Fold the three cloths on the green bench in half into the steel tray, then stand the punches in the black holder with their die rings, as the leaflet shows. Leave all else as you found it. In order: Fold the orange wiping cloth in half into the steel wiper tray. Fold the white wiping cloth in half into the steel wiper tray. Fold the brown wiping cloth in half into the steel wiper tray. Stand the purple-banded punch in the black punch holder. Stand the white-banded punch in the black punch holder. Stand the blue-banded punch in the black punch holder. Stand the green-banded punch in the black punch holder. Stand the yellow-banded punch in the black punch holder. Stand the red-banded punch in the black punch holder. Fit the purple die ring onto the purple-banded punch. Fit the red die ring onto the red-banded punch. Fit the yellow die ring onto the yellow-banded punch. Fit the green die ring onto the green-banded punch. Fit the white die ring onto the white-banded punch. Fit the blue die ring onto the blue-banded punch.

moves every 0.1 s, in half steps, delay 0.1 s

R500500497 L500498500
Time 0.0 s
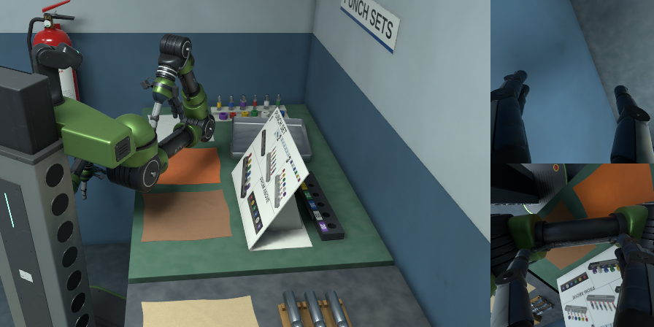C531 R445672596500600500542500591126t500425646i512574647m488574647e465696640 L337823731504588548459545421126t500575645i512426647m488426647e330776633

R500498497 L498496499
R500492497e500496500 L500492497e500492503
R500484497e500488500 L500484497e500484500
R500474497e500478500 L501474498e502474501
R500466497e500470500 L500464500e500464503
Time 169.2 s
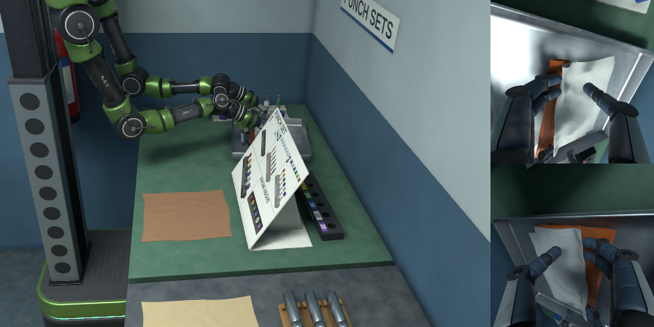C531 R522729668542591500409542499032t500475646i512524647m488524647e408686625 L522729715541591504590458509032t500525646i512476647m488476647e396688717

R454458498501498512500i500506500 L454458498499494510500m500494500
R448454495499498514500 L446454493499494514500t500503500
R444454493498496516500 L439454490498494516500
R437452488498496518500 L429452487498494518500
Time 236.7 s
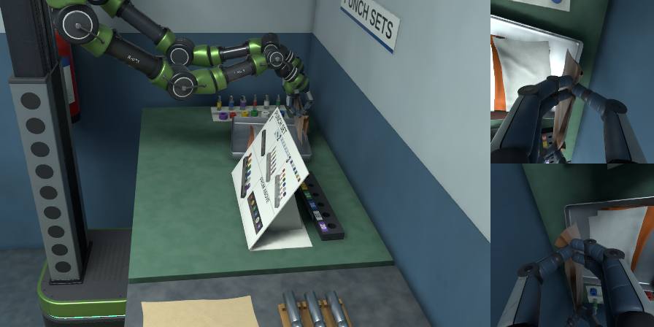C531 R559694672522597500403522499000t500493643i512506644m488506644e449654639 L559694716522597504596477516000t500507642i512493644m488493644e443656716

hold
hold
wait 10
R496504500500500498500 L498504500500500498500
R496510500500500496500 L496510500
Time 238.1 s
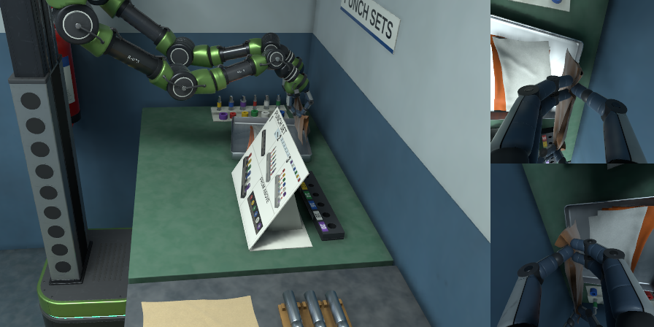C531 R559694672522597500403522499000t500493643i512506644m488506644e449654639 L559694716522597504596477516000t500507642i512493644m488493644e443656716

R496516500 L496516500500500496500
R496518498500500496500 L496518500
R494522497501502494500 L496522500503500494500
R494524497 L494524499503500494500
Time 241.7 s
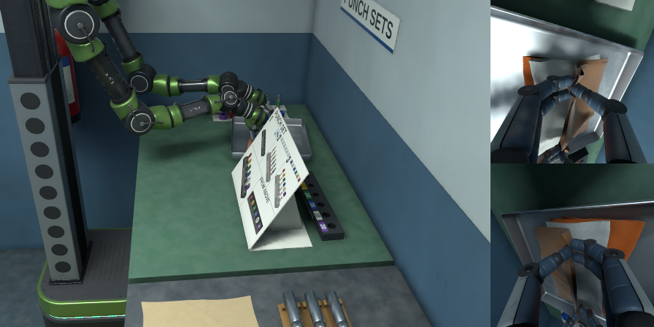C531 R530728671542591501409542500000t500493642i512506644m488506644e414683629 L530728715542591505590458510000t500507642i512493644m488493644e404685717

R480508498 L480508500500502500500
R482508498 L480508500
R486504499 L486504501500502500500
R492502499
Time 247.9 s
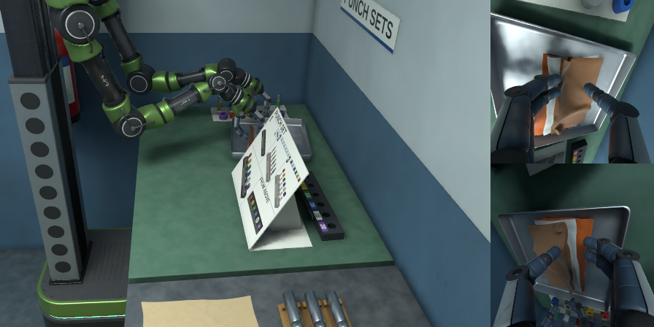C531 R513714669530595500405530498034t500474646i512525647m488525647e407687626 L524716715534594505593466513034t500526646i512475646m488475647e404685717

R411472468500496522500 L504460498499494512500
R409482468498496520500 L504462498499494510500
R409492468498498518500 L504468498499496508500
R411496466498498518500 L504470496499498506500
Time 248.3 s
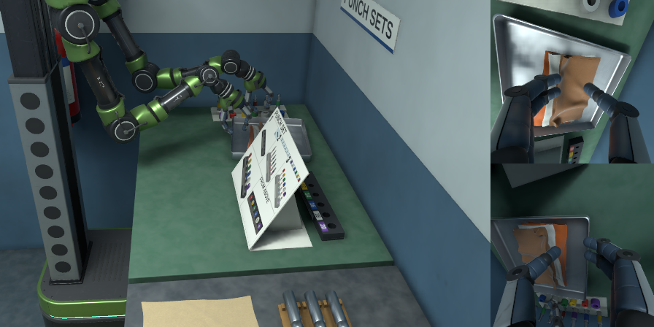C531 R499709664519598501402519495034t500474646i512525647m488525647e401689622 L525709715527596505595472516034t500526646i512475646m488475647e409683716

R413498466499500516500 L504472496499498506500
R413498464499500514500 L504474496
R417500464499500514500 L504478498497498506500
R419500464499500514500 L504482498
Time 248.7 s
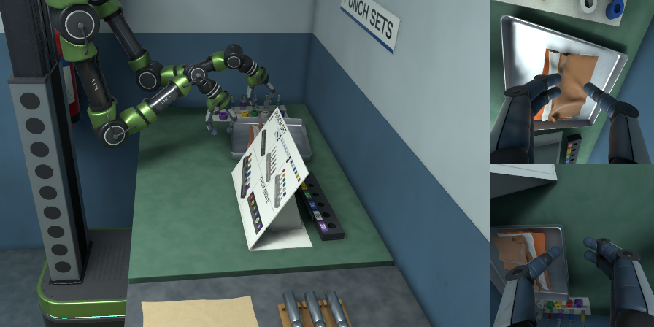C531 R485709659511599500401511495034t500474646i512525647m488525647e393691618 L526705715524597505595475518034t500526646i512475646m488475647e413681716

R425498467499500512500 L506484499500500504500
R431498468499500510500 L506486497500500504500
R438498470499500510500 L504490496
R446500475499500510500 L502492496500498504500
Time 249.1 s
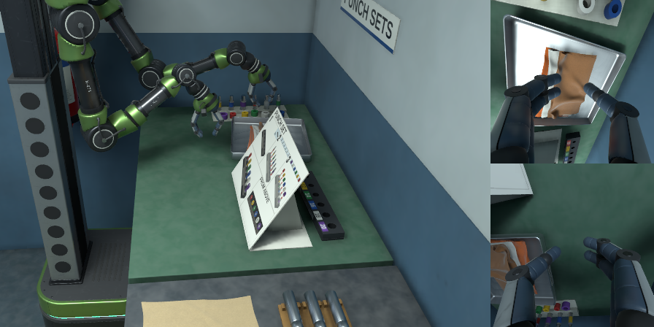C531 R472709653504600500400504494034t500474646i512525647m488525647e385692613 L527702715522598504596478518034t500526646i512475646m488475647e416680716

R463500483
R479500490 L500496500
hold
hold
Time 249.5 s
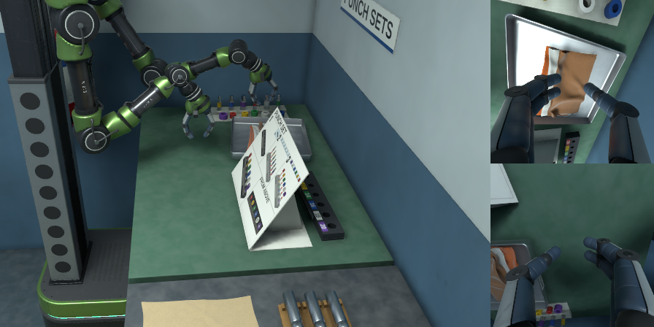C531 R465709650500600500400500494034t500474646i512525647m488525647e381692611 L527701714520598504596480519034t500526646i512475646m488475647e418679715

hold
hold
R500498480500506500500 L486492499
R500496460500512500500 L472488499500500502500
R500494440500518500500 L460482500498498502500
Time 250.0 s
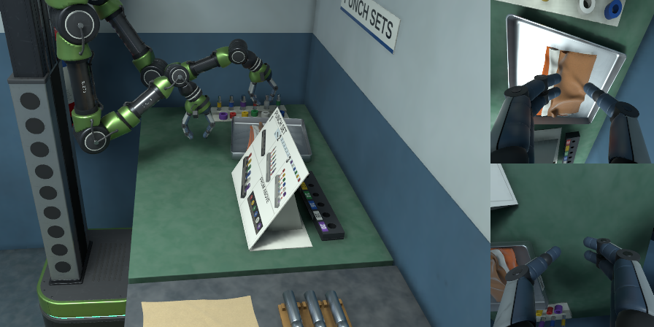C531 R465709648500600500400500496034t500474646i512525647m488525647e381692611 L527701714520598504596480519034t500526646i512475646m488475647e418679716

R499492428500522500500 L452480500498498504500
R498490417500526498500 L446476501498496504500
R498490411500528498500 L442476501499496506500
R497490403500530500500 L438474502499496506500
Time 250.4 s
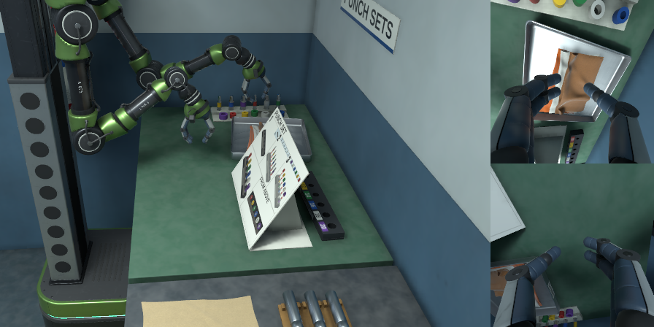C531 R465708637500600500400500508034t500474646i512525647m488525647e378692609 L519698714518598504596481521034t500526646i512475646m488475647e414681716

R493490399498530500500 L436474502499496506500
R490490393498532500500 L431472504497496506500
R486488390498534500500 L429472506497496506500
R482488388498536500500 L427472507497496508500
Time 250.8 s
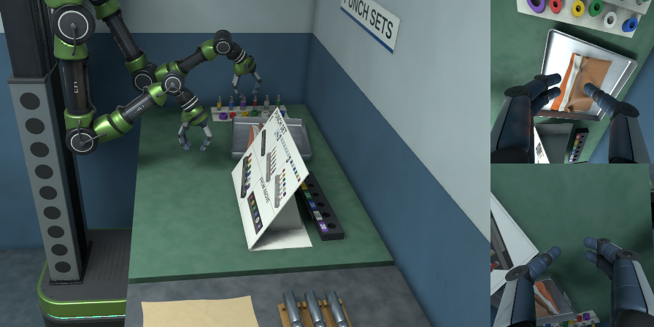C531 R465706620500600500403500525034t500474646i512525647m488525647e374692609 L509694715515599503596484523034t500526646i512475646m488475647e409683716

R478488388498536500500 L427474509499496508500
R472488387500538500500 L429474512499494508500
R466488388500538500500 L428476514499494508500
R462486388498540500500 L428476516497492508500
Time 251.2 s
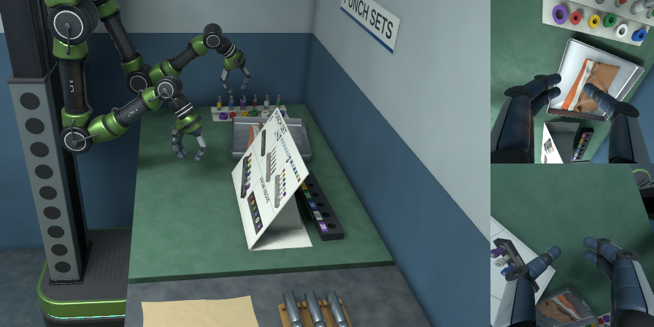C531 R461704602500600501411500545034t500474646i512525647m488525647e371692610 L497690716511599503596488526034t500526646i512475646m488475647e404686717

R460488390498540500500 L428478516497492508500
R460486390498540500500 L430478516497492508500
R460488392498540500500 L432480516497492508500
R459488396498538500500 L434480516499490508500
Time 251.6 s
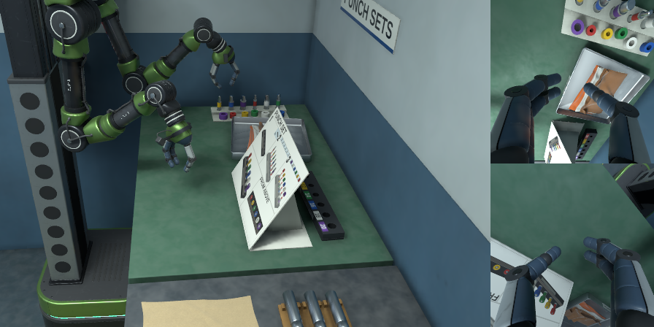C531 R455702584501600501423500563034t500474646i512525647m488525647e370692612 L486686719508600502595492530034t500526646i512475646m488475647e399687717

R459488400498536502500 L436482516499490508500
R459488404498534502500 L440484515499492506500
R460488408498534502500 L444486515497492506500
R463490416498532500500 L450488516497494506500
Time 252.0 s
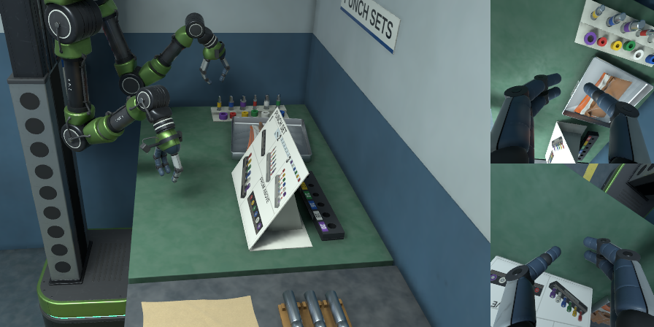C531 R449701567500600501437499578034t500474646i512525647m488525647e373692613 L476684721504600501594496535034t500526646i512475646m488475647e395688718

R465490422498528500500 L455488514497494506500
R468492431498526500500 L459490514499494506500
R471492441498522502500 L463492513500494504500
R480494460
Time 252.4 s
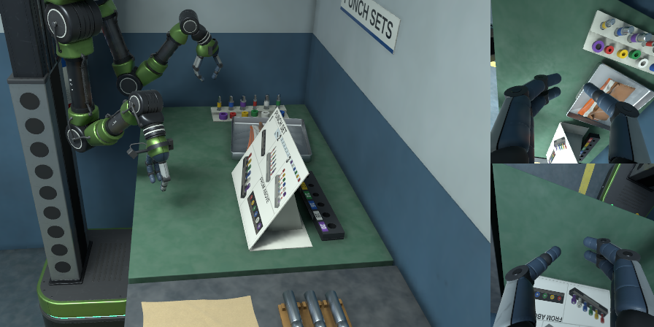C531 R444699555501600501450500587034t500474646i512525647m488525647e376692612 L469682723501600500592499538034t500526646i512475646m488475647e393689719

L486496505
hold
hold
hold
hold
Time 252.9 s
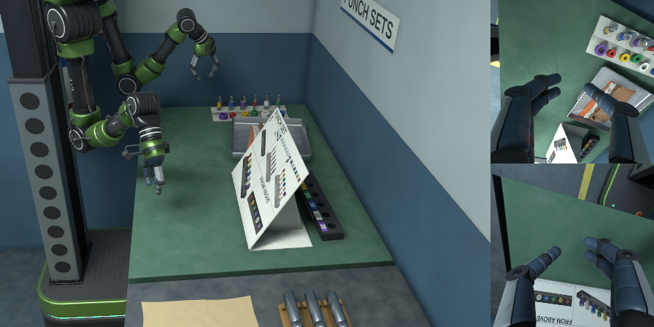C531 R442699551500600500454500589034t500474646i512525647m488525647e378692611 L466681724501600500592499539034t500526646i512475646m488475647e392689719

R498490500e500492500 L498492500e502492500
R498478500e500478500 L498478500e502478500
R498460500e500462500 L498460502e504462500
R498444502e504452496 L498444502e508450501
R498434502e507448495 L498436502e512444501
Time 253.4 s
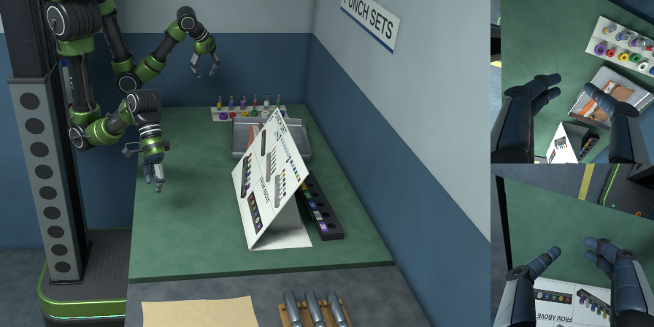C531 R442696551500600500454500589034t500474646i512525647m488525647e378689611 L466678724500600500592500539034t500526646i512475646m488475647e392687719

R498436502e504446496 L498438500e508444501
R498438500e504446496 L498440500e506444501
R498444500e502446498 L498442500e504444500
R498446500e500446500 L496444502e502446500
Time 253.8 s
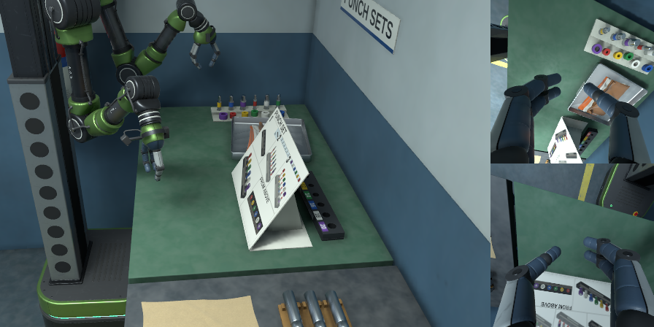C531 R442686551500600500454500589034t500474646i512525647m488525647e379681610 L467668724501600500592499539034t500526646i512475646m488475647e393678719

R498446502e500446500 L496446502e500446500
R498446502e498446502 L496448502e498446500
R498444502e500444500 L498446500e500444500
R498450500e496444504 L498450500e496444500
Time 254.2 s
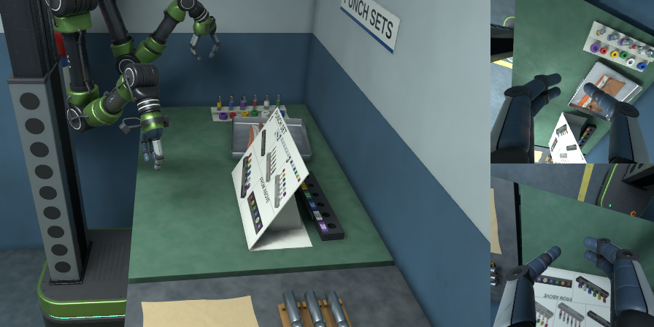C531 R442677551500600500454500589034t500474646i512525647m488525647e379672610 L466660724501600500592499539034t500526646i512475646m488475647e393669719

R498460500e493448505 L498460500e490450501
hold
hold
hold
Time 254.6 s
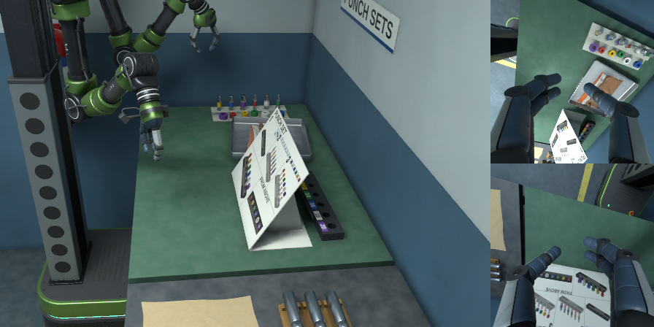C531 R442670551500600500454500589034t500474646i512525647m488525647e378664611 L466653724500600500592500539034t500526646i512475646m488475647e392661719

hold
hold
B504495498
B509488496
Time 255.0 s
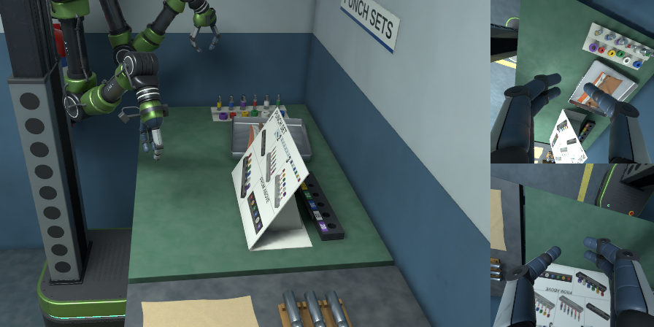C531 R442670551500600500454500589034t500474646i512525647m488525647e378663611 L466653724500600500592500539034t500526646i512475646m488475647e392661719

B516479493
B522472491
B527464488
B531458486
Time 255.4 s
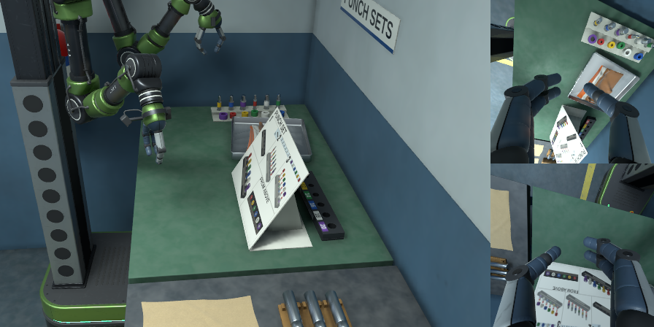C531 R446670543500600499456501590034t500474646i512525647m488525647e384663603 L474652715501600500593499538034t500526646i512475646m488475647e400661711

B535453484
B537450483
B539448482
B540446482
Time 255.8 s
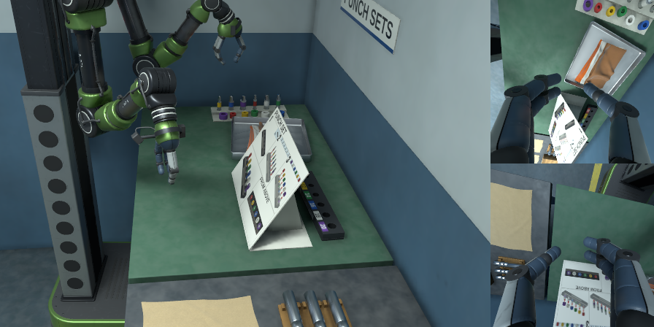C531 R458670519500600500460500592034t500474646i512525647m488525647e398663583 L494653690501600500594499533034t500526646i512475646m488475647e419661690

B540446482
B539447482
B538450483
B535454484
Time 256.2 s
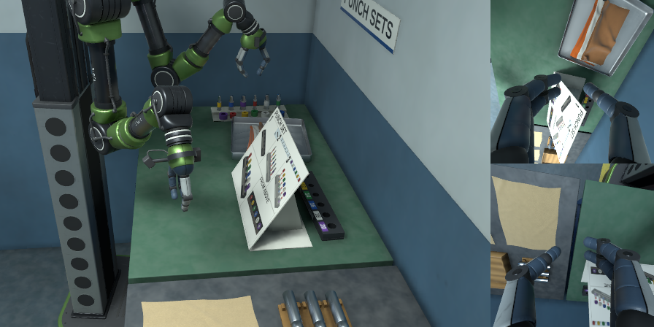C531 R469670492500600500465500594034t500474646i512525647m488525647e413663559 L514653660500600500596500528034t500526646i512475646m488475647e439661665

B531459486
R494496506 B526465488
B521472490
B515479493
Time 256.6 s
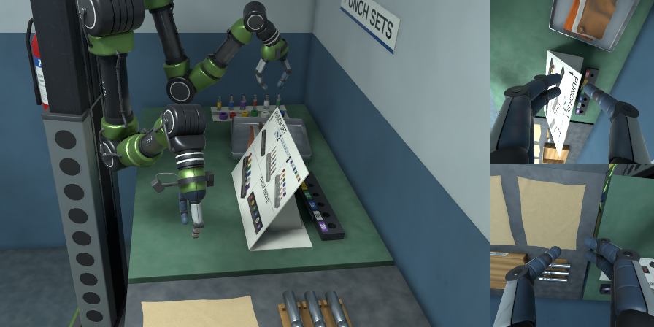C531 R477671469500600500469500595034t500474646i512525647m488525647e423663539 L529653636500600500597500524034t500526646i512475646m488475647e454661644

B509487496
hold
R497496506
hold
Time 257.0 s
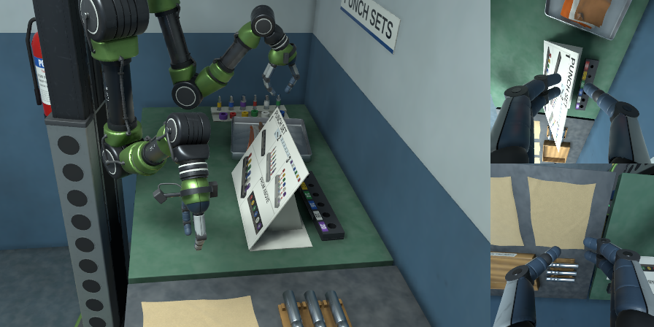C531 R479671462500600500471500596034t500474646i512525647m488525647e426663533 L534653627500600500597499522034t500526646i512475646m488475647e459661637

hold
L502500498
hold
hold
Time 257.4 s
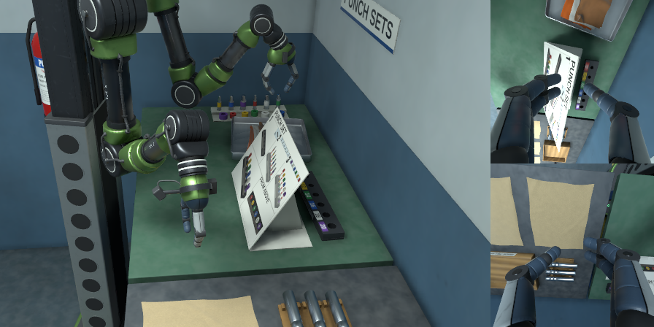C531 R478670463500600500471500596034t500474646i512525647m488525647e427663533 L533653629501600500597499522034t500526646i512475646m488475647e459661637

hold
hold
hold
hold
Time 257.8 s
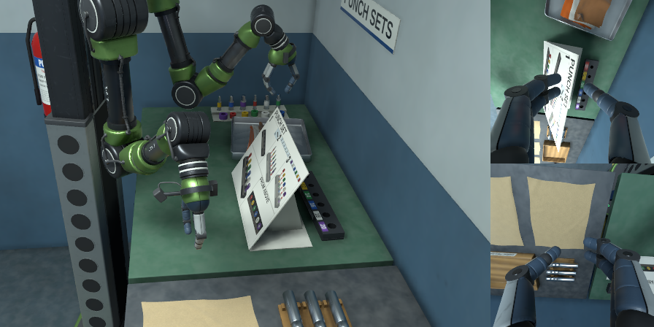C531 R479670462500600500471500596034t500474646i512525647m488525647e427663533 L534653628501600500597499522034t500526646i512475646m488475647e459661637

hold
E501501
E511502
E536504
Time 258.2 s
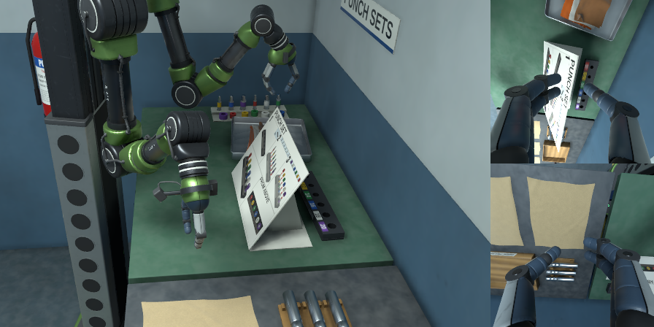C531 R479670463500600500471500596034t500474646i512525647m488525647e427663533 L534653628501600500597499522034t500526646i512475646m488475647e459661637

E567506
E593508
E601509
E589508
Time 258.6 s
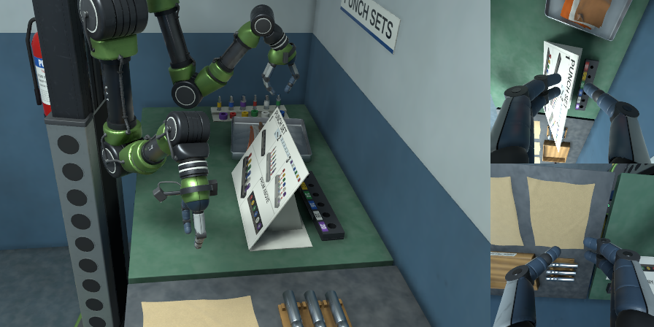C531 R479670463500600500471500596034t500474646i512525647m488525647e427663533 L534653628501600500597499522034t500526646i512475646m488475647e459661637

E559506
hold
hold
hold
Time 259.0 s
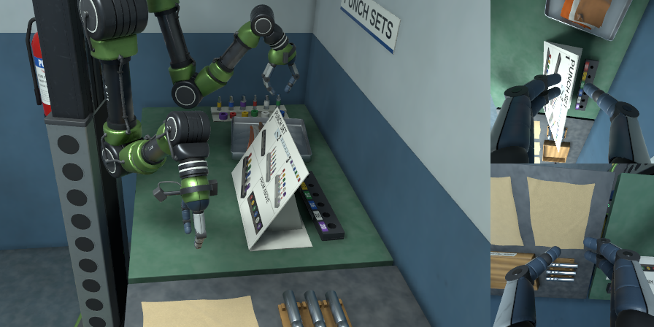C531 R479670463500600500471500596034t500474646i512525647m488525647e427663533 L534653628501600500597499522034t500526646i512475646m488475647e459661637

hold
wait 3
Lt500506502i500494502m500494502
Lt500520504i500479504m500480504
Lt500537502i500467503m500463502
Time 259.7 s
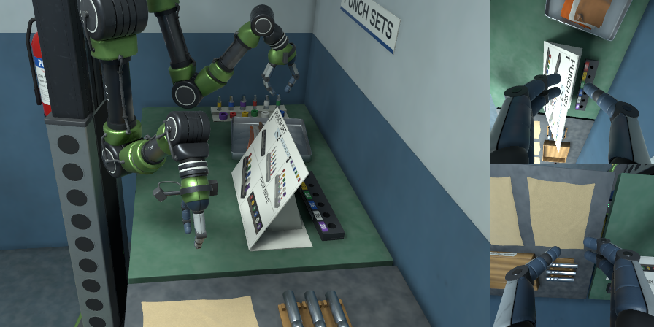C531 R479670463500600500471500596034t500474646i512525647m488525647e427663533 L534653628501600500597499522036t500527646i512474647m488474647e459661637

Lt500538498i500459498m500461498
Lm500474497
Lt500515496i500483496m500484496
hold
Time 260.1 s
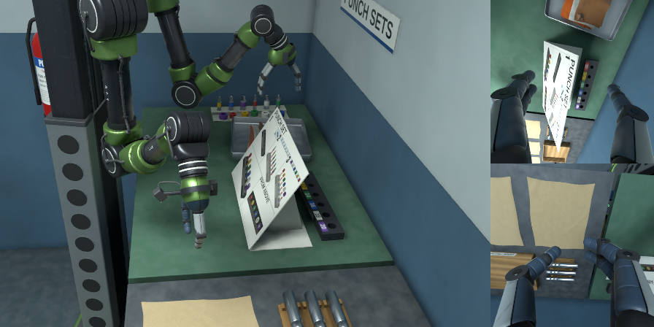C531 R479670463500600500471500596034t500474646i512525647m488525647e427663533 L534653628501600500597499522118t500568647i512432649m488433648e459661637

Lt500504499m500496499
hold
hold
L498500499498498499500
L498502499494494499500
